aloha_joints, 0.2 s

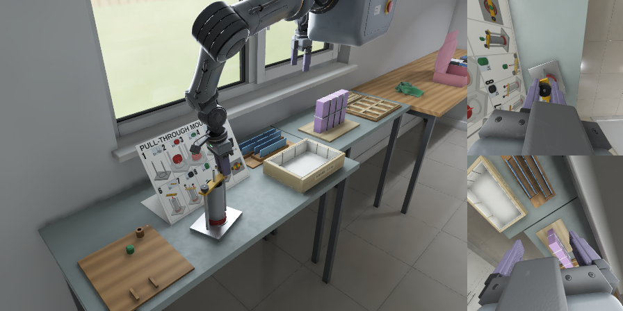R joints 87 54 -101 141 -83 -12 116, 289 -224 375, 0 0 -100, 86 -50 0, 94. L joints -20 85 -32 115 -44 -15 -6, 198 420 184, -6 -14 -99, -94 35 1, 24. Torso joints 685. Base. Camera -438 1136 799, 55 -66 -51, -78 -63 -2
[-0.344, 1.478, -0.557, 1.998, -0.763, -0.261, -0.099, 0.26, 1.519, 0.948, -1.767, 2.460, -1.442, -0.207, 2.030, 1.00, 0.685, 0.000, 0.000, 0.000]

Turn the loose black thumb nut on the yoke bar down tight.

[-0.244, 1.406, -0.571, 1.969, -0.941, -0.304, -0.554, 0.16, 1.519, 0.947, -1.768, 2.460, -1.442, -0.207, 2.030, 1.00, 0.685, 0.000, 0.000, 0.000]
